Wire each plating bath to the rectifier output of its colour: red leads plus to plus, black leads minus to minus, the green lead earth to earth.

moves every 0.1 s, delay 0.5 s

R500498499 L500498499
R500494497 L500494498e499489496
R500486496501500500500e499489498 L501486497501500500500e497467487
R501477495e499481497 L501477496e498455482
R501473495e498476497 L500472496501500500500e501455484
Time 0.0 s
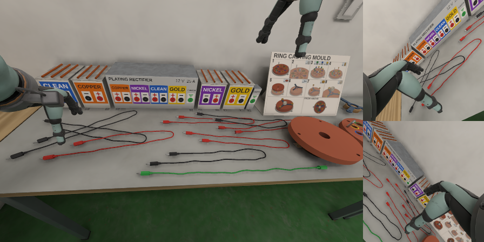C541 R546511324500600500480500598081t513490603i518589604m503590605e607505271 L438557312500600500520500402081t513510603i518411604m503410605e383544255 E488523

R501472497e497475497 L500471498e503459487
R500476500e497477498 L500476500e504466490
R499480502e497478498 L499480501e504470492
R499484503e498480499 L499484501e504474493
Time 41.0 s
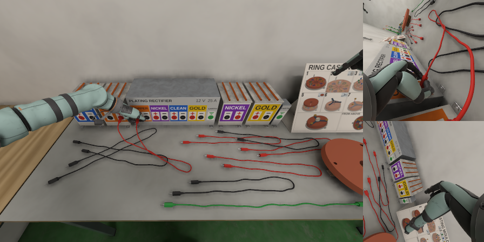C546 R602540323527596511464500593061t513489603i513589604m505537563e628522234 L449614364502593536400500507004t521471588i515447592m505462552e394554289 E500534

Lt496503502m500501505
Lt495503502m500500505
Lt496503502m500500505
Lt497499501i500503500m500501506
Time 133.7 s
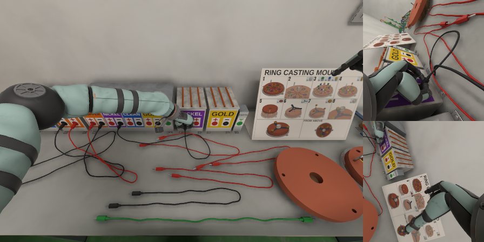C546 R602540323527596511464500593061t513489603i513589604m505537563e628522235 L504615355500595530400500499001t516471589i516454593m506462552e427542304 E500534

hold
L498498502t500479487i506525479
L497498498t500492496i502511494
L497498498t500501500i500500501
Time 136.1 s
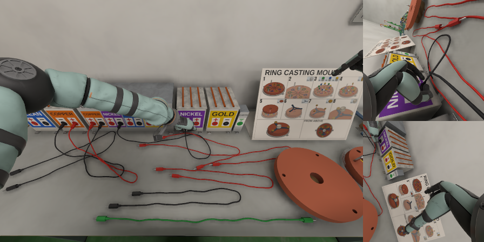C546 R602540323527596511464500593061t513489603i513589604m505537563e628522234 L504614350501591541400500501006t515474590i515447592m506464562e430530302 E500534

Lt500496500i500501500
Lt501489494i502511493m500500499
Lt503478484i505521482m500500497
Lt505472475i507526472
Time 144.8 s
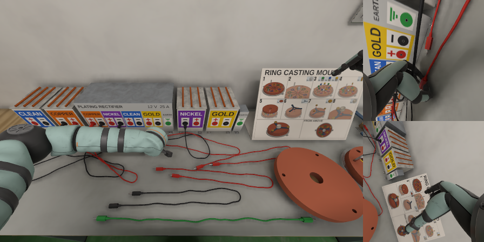C546 R602540323527596511464500593061t513489603i513589604m505537563e628522234 L458626338453588496509501400006t514474590i515446591m505464562e411564297 E500534

Lt502487493i503512493m500500497
Lt502486493i503513493
Li501513494m500500497
Li498511495
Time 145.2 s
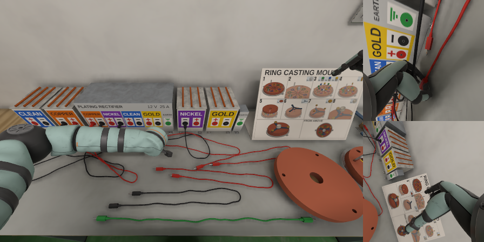C546 R602540323527596511464500593061t513489603i513589604m505537563e628522234 L458626338453588496509501400004t514473590i515449591m505464562e411564297 E500534

Lt502487494i502513494m500500497
Li502513493
hold
Lt502486493m500500498
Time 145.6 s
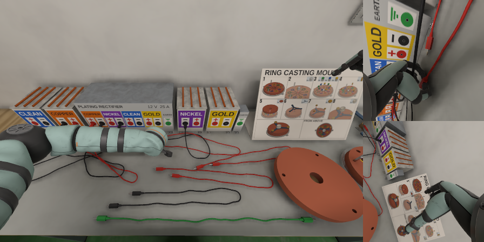C546 R602540323527596511464500593061t513489603i513589604m505537563e628522235 L458626338453588496509501400001t514471589i517451590m505464559e411564297 E500534

hold
hold
Lm500499498
hold
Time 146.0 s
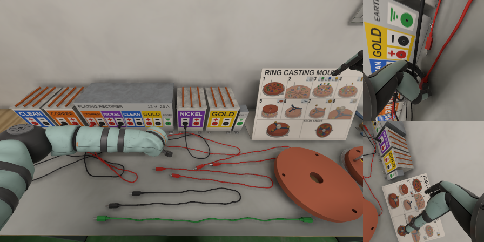C546 R602540323527596511464500593061t513489603i513589604m505537563e628522235 L458626338453588496509501400001t514471589i516451590m505464556e411564297 E500534

hold
L498489499t503480487i504519487
L497478498500502500500t504476483i505522483
L493473498500508500500t504479487i505520486
L488473497499515499500t503483490i504517489m500499498
L483480497499520499500t502487494i503514492e466485483
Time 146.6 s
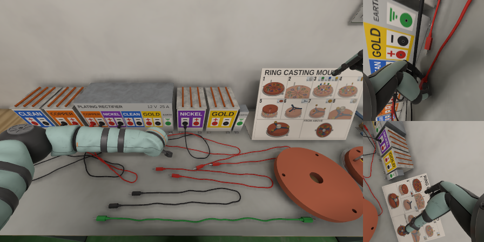C546 R602540323527596511464500593061t513489603i513589604m505537563e628522234 L458626338453588496509500400001t514471589i515451590m505463553e411564297 E500534

L479488497499524500500t501486493i503515491m500499499e463488477
L478493496499527500500t502483490i504517489e461489472
L478495496499527499500t502481487i504519486m500500501
L478495497499527499500t503479485i505521484
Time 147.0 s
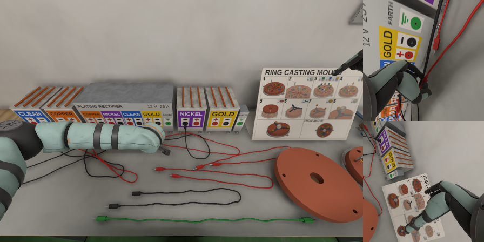C546 R602540323527596510464500593061t513489603i513589604m505537563e628522234 L456619337453588499503500400000t515470589i516451591m505463553e407560296 E500534

L478496497499527500500t504477483i506523481
L478497496499527500500t504476482i506523480
L478497496499527499500t504475482i506524480
L478499496499527499500
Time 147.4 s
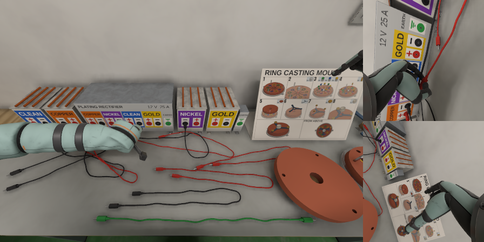C546 R602540323527596511464500593061t513489603i513589604m505537563e628522234 L448613337456589514468499405001t515470590i515451592m505461551e391554286 E500534

L478500496498526500500
L479500497498525500500
L481500498499523500500
L481500498500522500500
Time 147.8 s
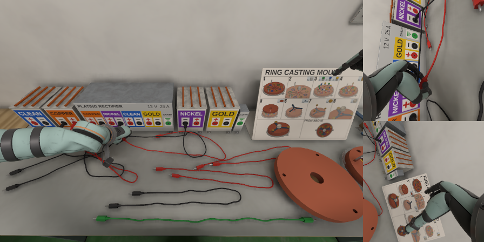C546 R602540323527596511464500593061t513489603i513589604m505537563e628522234 L439611336465589529432498427000t516469589i515451591m505462552e377547272 E500534

L480500498499523500500
L483500498499521500500
L489499498500516499500
L494499498500510500500
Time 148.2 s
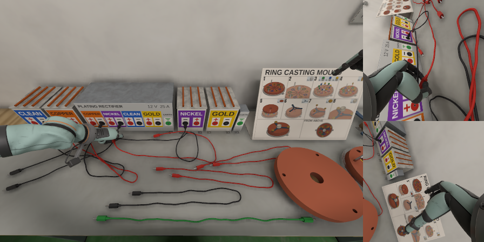C546 R602540323527596511464500593061t513489603i513589604m505537563e628522234 L430612335479590539408496460000t516469589i515451592m505462552e372539262 E500534

L498499498500504500500
Lt503477484i506524481
Lt502481488i505521485m500500499
Lt501484491i504518489
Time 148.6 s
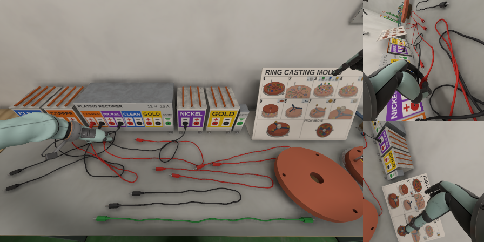C546 R602540323527596511464500593061t513489603i513589604m505537563e628522234 L423612335493590543400496492000t516469589i515451592m505462552e371540259 E500534

Lt500488494i503514492
hold
Lm500500501
hold
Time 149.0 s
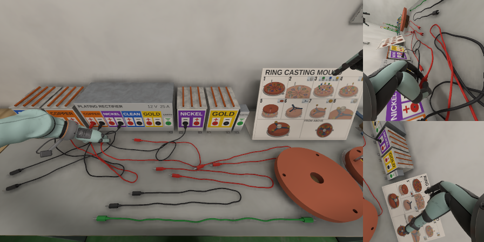C546 R602540323527596511464500593061t513489603i513589604m505537563e628522234 L421612335497590543400497501000t516469589i515451592m505462552e371541258 E500534

L500498500
hold
hold
L501499499
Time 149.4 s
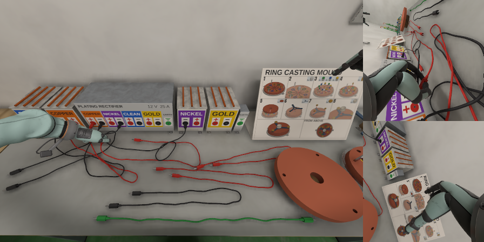C546 R602540323527596511464500593061t513489603i513589604m505537563e628522234 L421612335497590543400497500001t515470590i515451592m505462551e371541258 E500534

hold
hold
L499500509498502500500
L499501519496504500500
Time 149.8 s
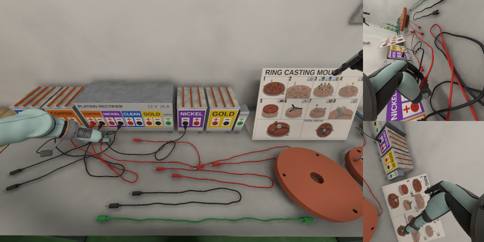C546 R602540323527596511464500593061t513489603i513589604m505537563e628522234 L421612335497590543400497500001t515470590i515451592m505462552e371541259 E500534

L500501524494504501500t502485492i504515491
L500501524494504501500t502483490i504518488m500501500
L500501519496503500500t503480488i505520486
L500500513498502500500t503478486i505521484
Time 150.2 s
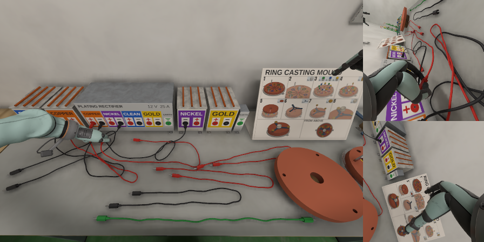C546 R602540323527596511464500593061t513489603i513589604m505537563e628522234 L422612335497590543400497500001t515470590i515451592m505461552e371541259 E500534

L500498509t504476483i506523481
L500498508t504474481i506524479
L501499508
L501498508
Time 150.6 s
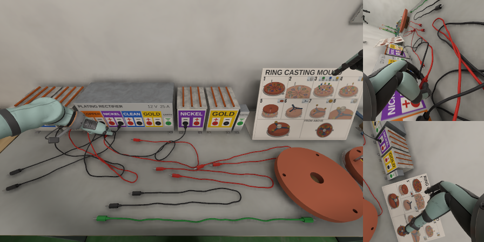C546 R602540323527596511464500593061t513489603i513589604m505537563e628522234 L421614345499594535400496507001t515470590i515451592m505462552e376546269 E500534

L501498508
L501498507
hold
hold
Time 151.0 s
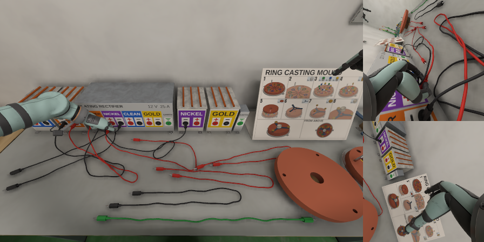C546 R602540323528596511464500593061t513489603i513589604m505537563e628522234 L421614350500594533400497509000t516470590i515452592m505462552e379549274 E500534

hold
hold
hold
L500498503
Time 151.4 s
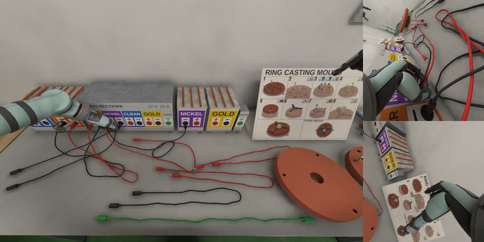C546 R602540323527596511464500593061t513489603i513589604m505537563e628522234 L421614353500594533401497510000t515469590i516452592m505462552e381550276 E500534

L500498505t504472477i506527475
L500498506i507527474e504507504
L500498506e504509504
L500499506t504472477e504508504
L500499507e505506505
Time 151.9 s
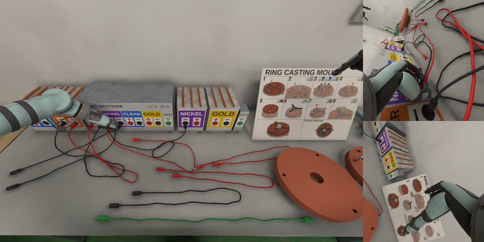C546 R602540323527596511464500593061t513489603i513589604m505537563e628522234 L421614354500594533401497510000t516469590i516451592m505462552e381550276 E500534

L500499508
L501499508
hold
L501499506500499500500
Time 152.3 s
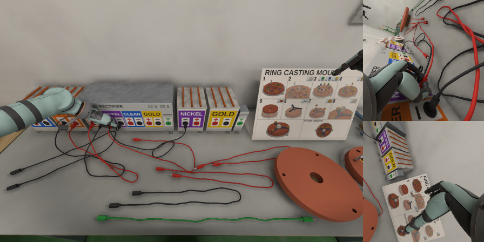C546 R602540323527596511464500593061t513489603i513589604m505537563e628522235 L422614356500594533401497510000t516468590i516451592m505462552e383553279 E500534

hold
hold
L501498501t502475480
L501498498t500481487i505523482m500500502
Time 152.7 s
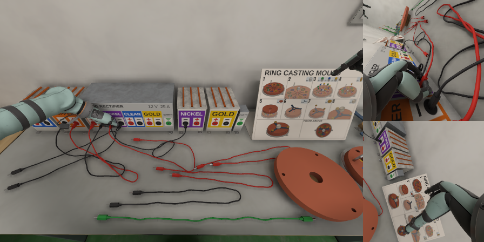C545 R602540324527596511464500593061t513489603i513589604m505537563e628522236 L421615358500594533401497510000t518467589i515451592m505462552e384554280 E500534

Lt498495497i502509494m500500505
Lt497507502i500497499m500502507
Lt496508502i499494499m500501507
L501499499500500500500t496508502m500500505
L501499499i498495500m500499503
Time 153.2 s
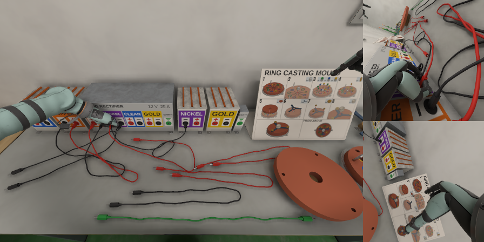C545 R602540324527596511464500593061t513489603i513589604m505537563e628522236 L421615358500594534401497510000t518467588i515450592m505462552e384554280 E500534

Lt499503501i498495501
Li498494501m500500501
L500498499t500503501
L500493496i498494501
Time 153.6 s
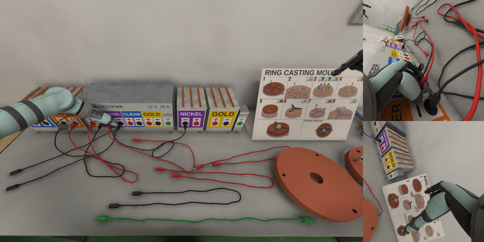C546 R602540323527596511464500593061t513489603i513589604m505537563e628522235 L421614357500594533400497509004t516473590i516449591m505464559e383554278 E500534

L501488493t500504501
L501485491t501501500i499496501
L501485492t501499500i499498501
L500490495i500503500
Lt500498500
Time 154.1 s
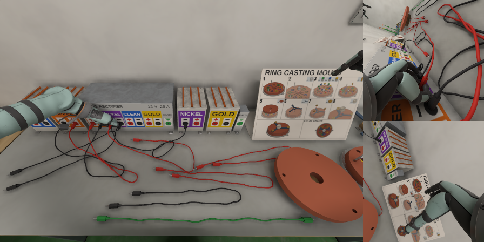C546 R602540323527596511464500593061t513489603i513589604m505537563e628522234 L421614357500594533400497509007t514475590i515446591m505463562e383554278 E500534

hold
Li500502500
L500499498t500504500i500497500
L501497496t499510500i499491500
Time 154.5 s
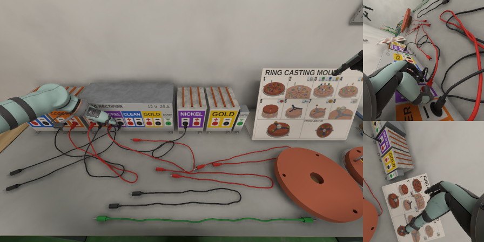C546 R602540323527596511464500593061t513489603i513589604m505537563e628522234 L422609354500594533400497509012t514477591i514442592m505463562e380550275 E500534

L502496494t497515501i498486500
L502496493t498518506i498483506
L502496493t499513507i499487508
L502496494i500492506
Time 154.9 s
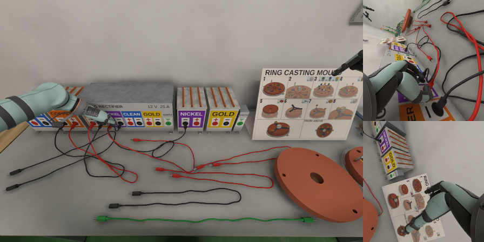C546 R602540323527596510464500593061t513489603i513589604m505537563e628522234 L422608354500594533400497509009t514475591i514445592m505463562e380550275 E500534

L502496494t500504503
L501496494
L502496494
L502496494
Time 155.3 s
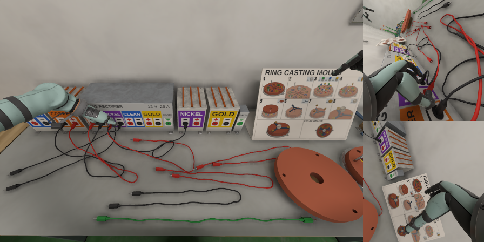C546 R602540323527596511464500593061t513489603i513589604m505537563e628522234 L422608352500594533400497509029t512489593i513431594m505463562e379549274 E500534

L502496494
L502496494
L502496494
L502496494
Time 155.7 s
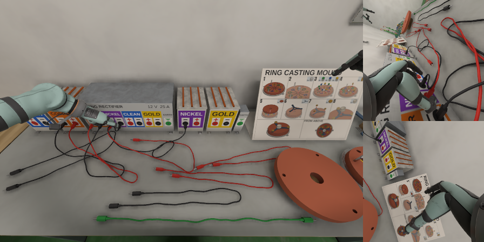C546 R602540323527596511464500593061t513489603i513589604m505537563e628522234 L423606349500594533400497509042t512498599i513423600m505463562e378548272 E500534

L502496494
L502496494
L502497494
L501498496
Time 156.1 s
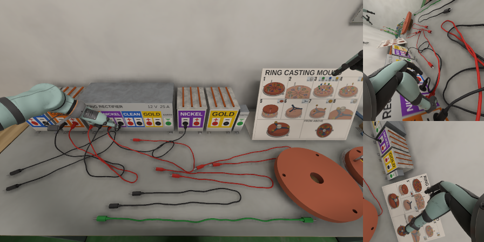C546 R602540323527596511464500593061t513489603i513589604m505537563e628522234 L424605347500594533400497509042t512498599i513423600m505463562e377547270 E500534

L500498498
hold
hold
L504498499501494500500t500498497i500503497
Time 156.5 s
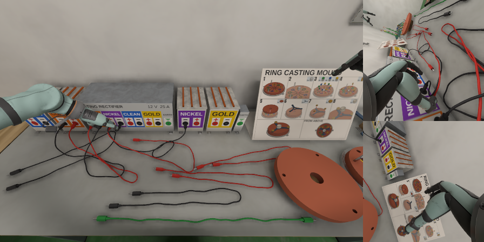C546 R602540323527596511464500593061t513489603i513589604m505537563e628522234 L425604345500594533400497509042t512498599i513423600m505463562e376546269 E500534

L508498500501487500500t500492492i500508492
L510499500502481500500t501488492i501512492
L513499499502476500500t501489494i501511495e501488500
L516499499503474500500t501490498i501509499e503483502
L516499500503474501500t500496499i500503499e505488506
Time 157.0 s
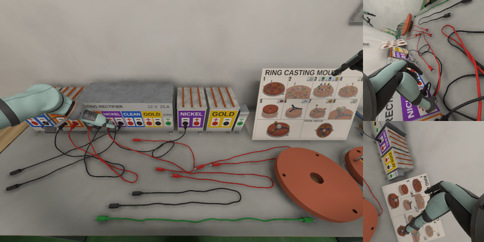C546 R602540323527596511464500593061t513489603i513589604m505537563e628522234 L425604344500594533400497509042t512498599i513423600m505463562e375546268 E500534

L516500499502474501500t501486496i502512495m500500498e507495510
L516501500503473500500t500499500i500502500m500500501
L516501501503473501500m500500501
L515501501503473501500t500502501i500501501m500500501
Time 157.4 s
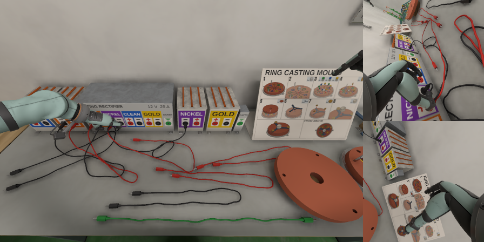C546 R602540323528596511464500593061t513489603i513589604m505537563e628522234 L429604344490594534402496481025t513487591i513435592m505463562e375542267 E500534

L515501501503472501500t501489496i502513495m500500498
L516502501503472501500t500498500i500502500m500500499
L516503501503473502500t500503501i499495502m500500501
L515504500502473502500t500506502m500500501e531508530
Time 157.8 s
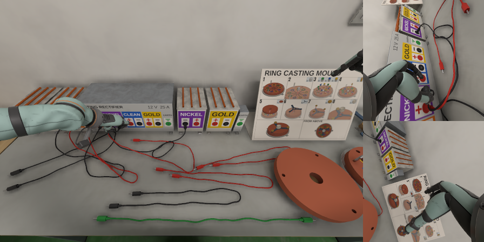C546 R602541323527596511464500593061t513489603i513589604m505537563e628522234 L436605345476592530417497444010t514477589i515445589m505463561e377539271 E500534

L515506500502474502500e534506529
L513508500502476502500
L509511500501483502500
L505513499500490501500
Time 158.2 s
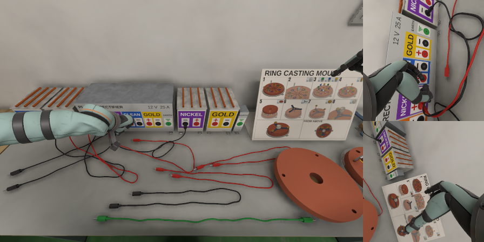C546 R602541323527596511464500593061t513489603i513589604m505537563e628522234 L443607345463590521447498415004t514474588i516450589m505464561e385544281 E500534

L501508499
L499502499
hold
hold
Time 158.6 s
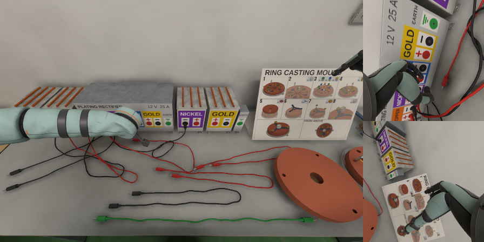C546 R602540323527596511464500593061t513489603i513589604m505537563e628522234 L449610345455589507484500401014t514479590i514442592m505464562e398547292 E500534

hold
hold
hold
hold
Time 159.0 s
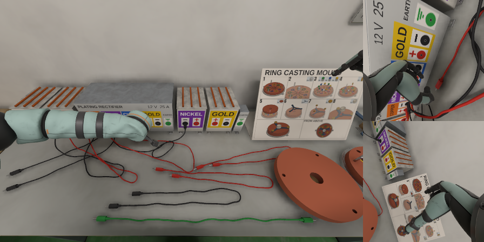C546 R602540323527596511464500593061t513489603i513589604m505537563e628522234 L451614345453588503493500400014t514480590i514442592m505464562e403550295 E500534

L498498499
hold
L499499499
hold
L499500499
L498508499500499500500
L497515499
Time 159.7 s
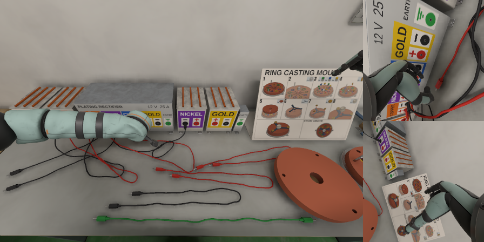C546 R602540323527596511464500593061t513489603i513589604m505537563e628522234 L450614345453588503493500400014t514480590i514442592m505464562e402550295 E500534

L496516499
L496515499
L498512499
L499510499
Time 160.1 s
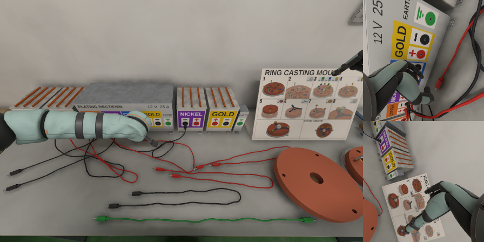C546 R602540323527596511464500593061t513489603i513589604m505537563e628522234 L450614345453588503493500400014t514480590i514442592m505464562e402550295 E500534

L499510499
L499508499501499500500
L499504499
L499501499500500500500
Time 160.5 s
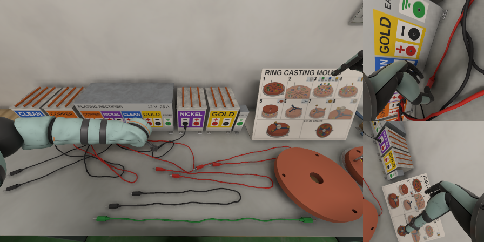C546 R602540323527596511464500593061t513489603i513589604m505537563e628522234 L449622345453588503494500400014t514480590i514442592m505464562e403555294 E500534

hold
hold
Lt500498500i500502500
Lt501495500i501505500
